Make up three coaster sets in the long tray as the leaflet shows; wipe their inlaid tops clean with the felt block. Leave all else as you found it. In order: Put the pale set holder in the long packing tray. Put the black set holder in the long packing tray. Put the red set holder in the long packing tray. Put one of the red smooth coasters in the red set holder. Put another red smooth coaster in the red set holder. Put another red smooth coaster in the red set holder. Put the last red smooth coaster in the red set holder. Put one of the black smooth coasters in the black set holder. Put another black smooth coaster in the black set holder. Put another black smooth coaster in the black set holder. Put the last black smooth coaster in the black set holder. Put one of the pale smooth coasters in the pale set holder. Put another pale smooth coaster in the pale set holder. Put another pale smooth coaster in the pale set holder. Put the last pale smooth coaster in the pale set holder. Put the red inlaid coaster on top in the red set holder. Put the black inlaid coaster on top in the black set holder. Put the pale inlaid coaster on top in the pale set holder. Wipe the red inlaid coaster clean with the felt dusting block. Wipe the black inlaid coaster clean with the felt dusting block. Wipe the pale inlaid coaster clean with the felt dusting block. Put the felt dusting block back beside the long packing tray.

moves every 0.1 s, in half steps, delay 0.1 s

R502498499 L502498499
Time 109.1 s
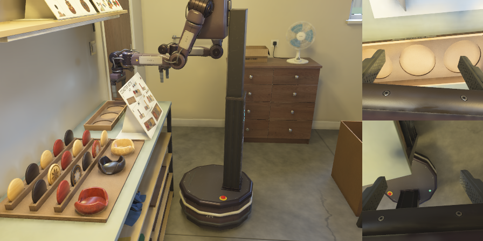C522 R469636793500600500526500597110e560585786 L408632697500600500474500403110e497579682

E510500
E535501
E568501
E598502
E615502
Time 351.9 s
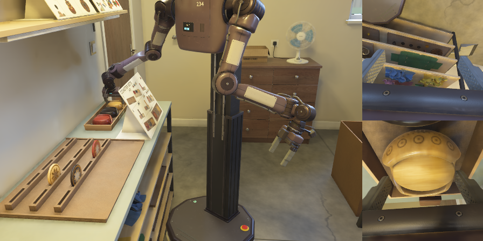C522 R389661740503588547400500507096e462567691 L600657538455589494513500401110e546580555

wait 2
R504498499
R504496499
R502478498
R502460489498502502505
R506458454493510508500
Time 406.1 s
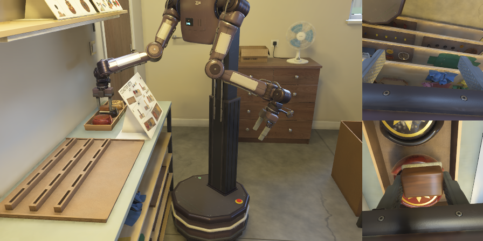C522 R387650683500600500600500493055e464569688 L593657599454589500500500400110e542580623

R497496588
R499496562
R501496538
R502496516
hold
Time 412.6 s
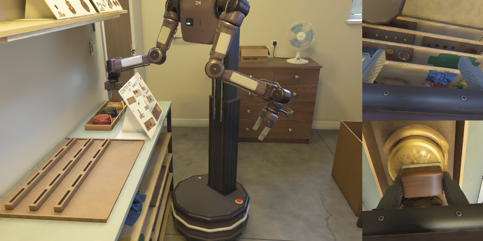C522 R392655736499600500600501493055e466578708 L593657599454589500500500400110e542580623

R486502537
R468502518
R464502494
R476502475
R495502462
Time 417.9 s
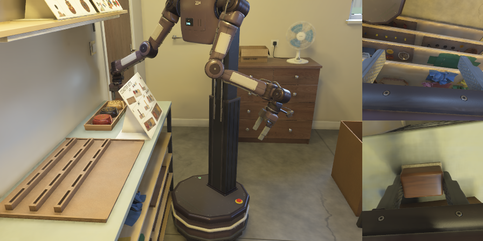C522 R389669772500600500599500488055e452572729 L593657599454589500500500400110e542580623

hold
hold
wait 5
R504498499
hold
hold
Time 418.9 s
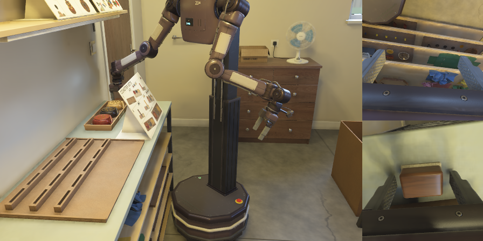C522 R389669772500600500599500488079e452572729 L593657599454589500500500400110e542580623

hold
R502484499
R503466501
R503438501
R504416501
R504406499
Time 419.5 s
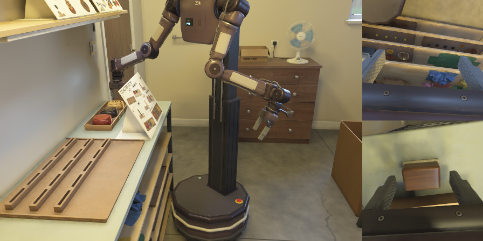C522 R389662772500600500599500488079e454574727 L593657599454589500500500400110e542580623

R502408499
R502432499
R502458499
R502480499
R503492501
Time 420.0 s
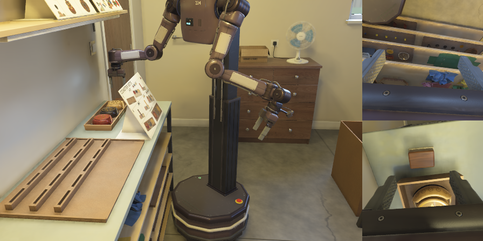C522 R389642772500600500599500488079e459576730 L593657599454589500500500400110e542580623

hold
hold
hold
hold
hold
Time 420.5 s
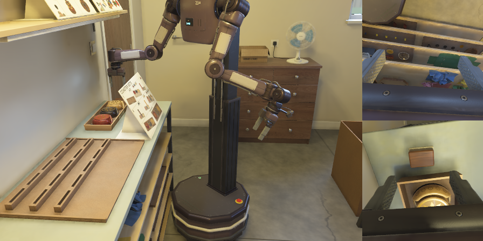C522 R389641772500600500599500488079e459576730 L593657599454589500500500400110e542580623

hold
hold
hold
hold
hold
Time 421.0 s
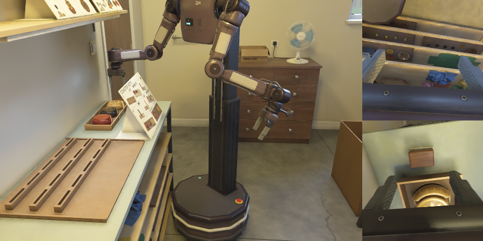C522 R389641772500600500599500488079e459576730 L593657599454589500500500400110e542580623

done
